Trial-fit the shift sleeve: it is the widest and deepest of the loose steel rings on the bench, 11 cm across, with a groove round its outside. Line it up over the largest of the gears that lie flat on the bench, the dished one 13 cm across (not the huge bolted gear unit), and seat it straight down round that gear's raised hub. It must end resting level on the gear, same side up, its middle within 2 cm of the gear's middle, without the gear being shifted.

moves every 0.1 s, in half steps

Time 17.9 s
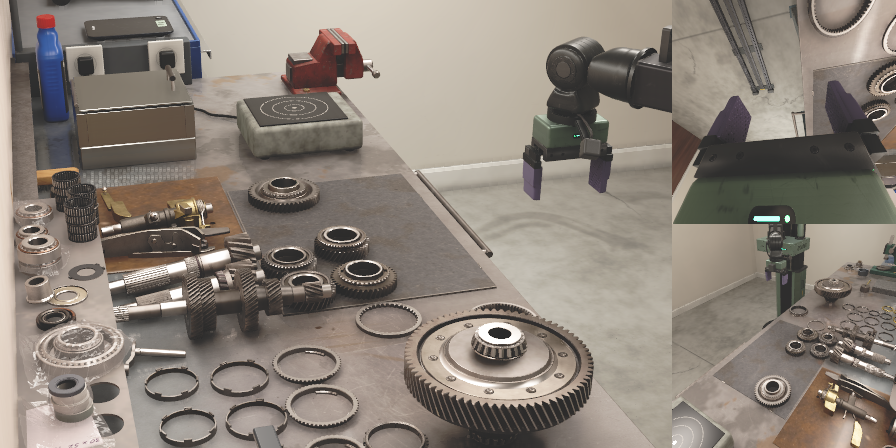C525 R584663629500600500403500474094e603614613

R500500500500500500460
R493500501501508504460
R483500502504518507460
R474500502504534513500
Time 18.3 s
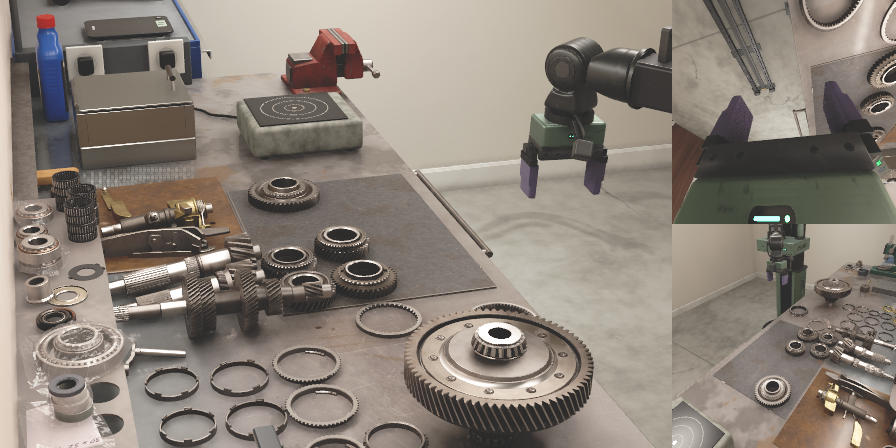C525 R581663630496600502401497484081e602614613

R463498501505548520460
R456496499502560523462
R452494495496570525500
R455494489492576524500
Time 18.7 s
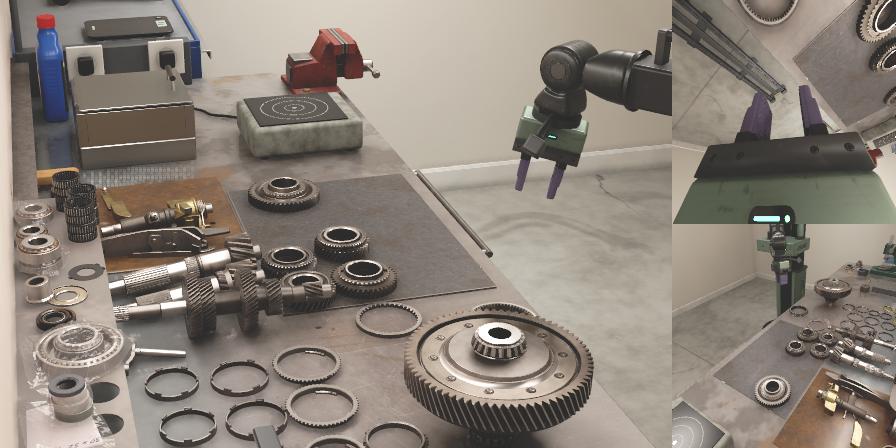C525 R572662629481598507407480532036e601614611

R461494484488578522500
R466494480482576522500
R470494479476574519500
R473496476474574516500
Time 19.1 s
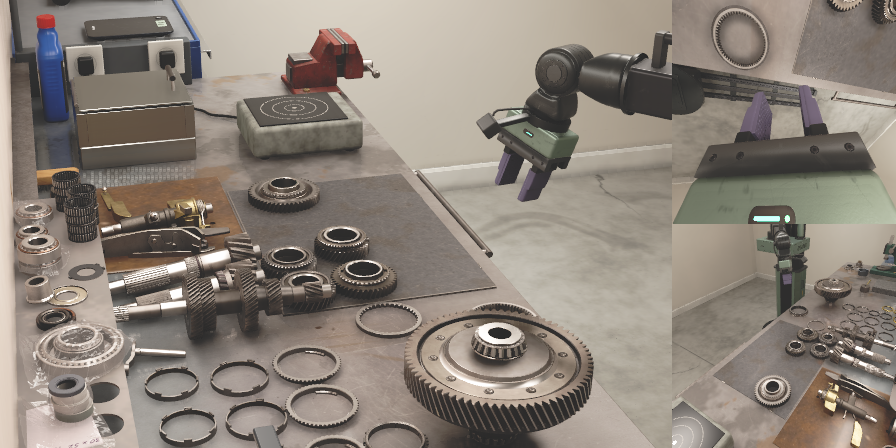C525 R564661625471596506444478580036e598614607

R474496475471574513500
R479496473473570511500
R481498476474562507500
R487498480480546505500
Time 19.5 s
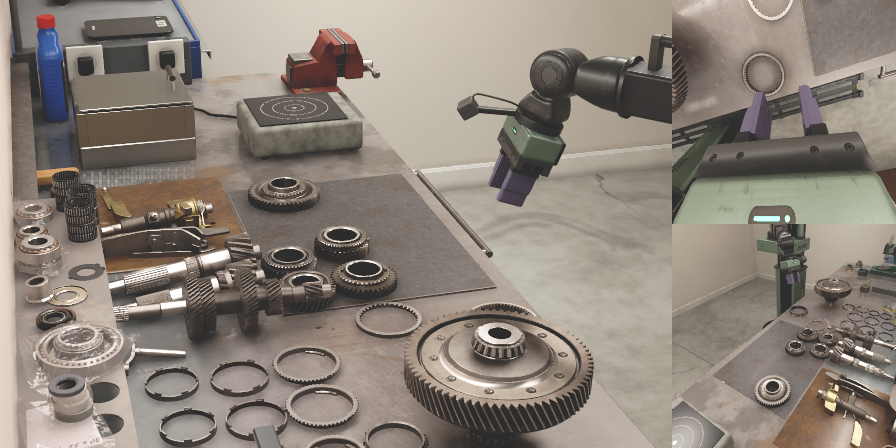C525 R560660619467594503491494599036e596614604

R491500487484532503500
R495500491490520501500
R497500497496510501500
R499500499
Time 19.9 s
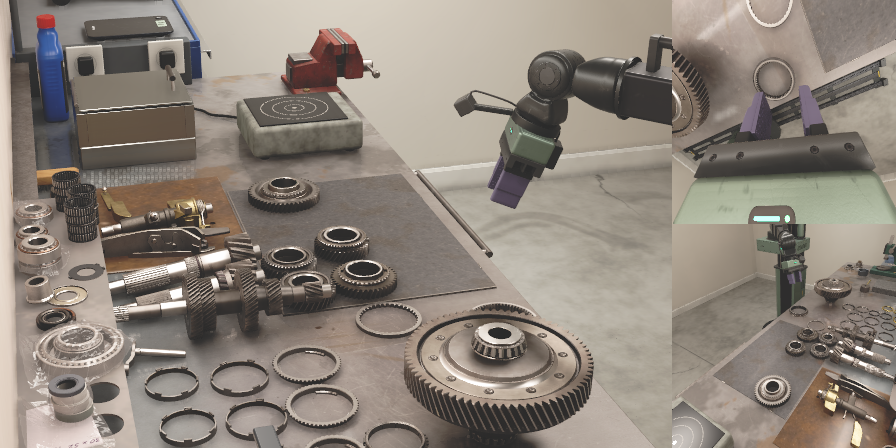C525 R559660618466594502504500600036e595614603

hold
hold
hold
R500508500e500508500
R500520500e500520500
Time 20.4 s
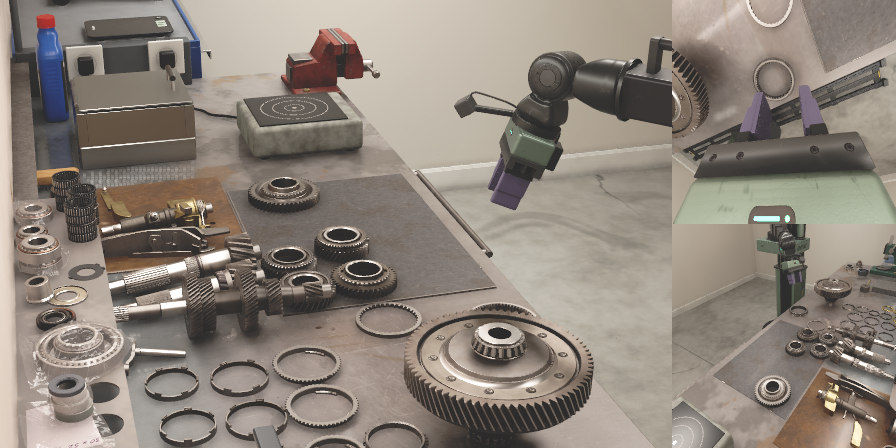C525 R559661618466594502504500600036e596615602

R500532500e500532500
R500542500e499538501
R500554500e496544501
R500556500e496544501
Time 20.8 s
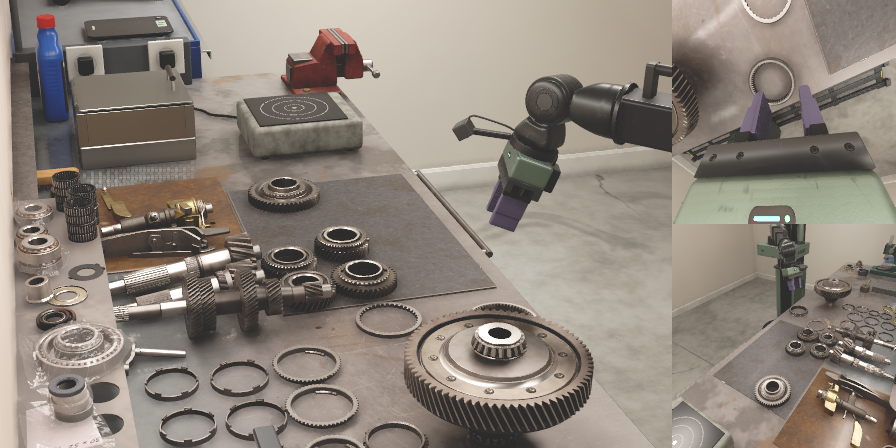C525 R559670618467594502504500600036e595623602

R500556500e497544500
R500556500e499542501
R500554500e499544501
R500556500e500544500
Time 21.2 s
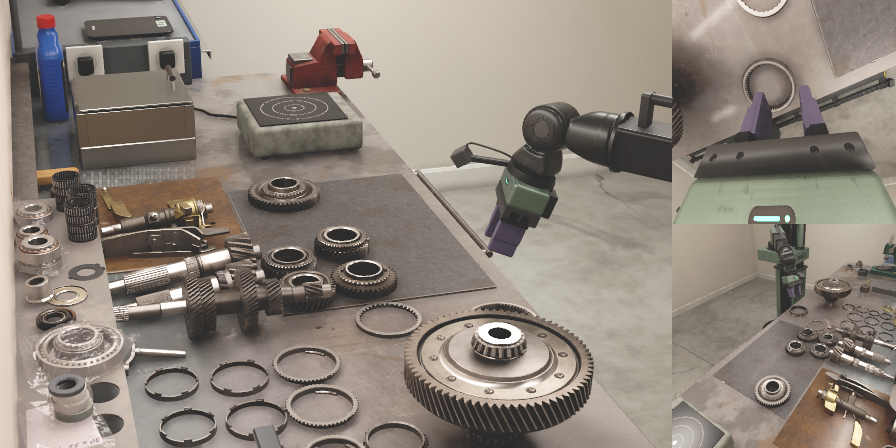C525 R559680618467594502504500600036e595633602

R500556500e499542501
R500556500e499542501
R500554500e500542500
R500554500e499544501
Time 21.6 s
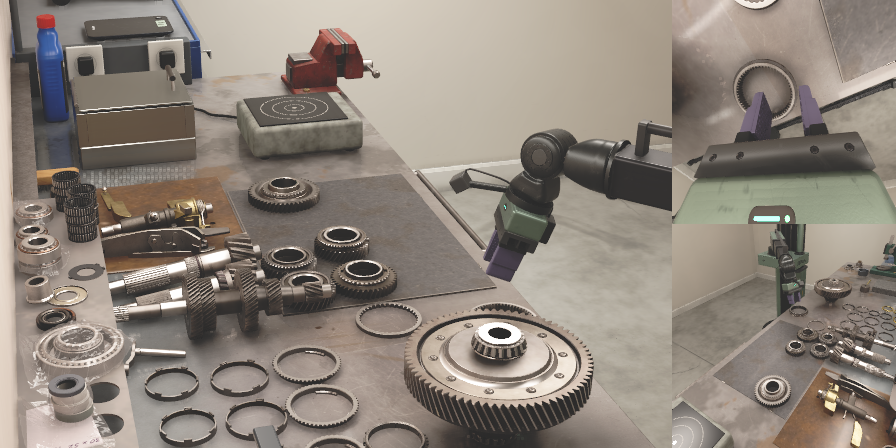C525 R559690618467594502504500600036e595643602

R500554500e499542501
R500550500e501542501
R500538500e504540502
R500522500e503524500
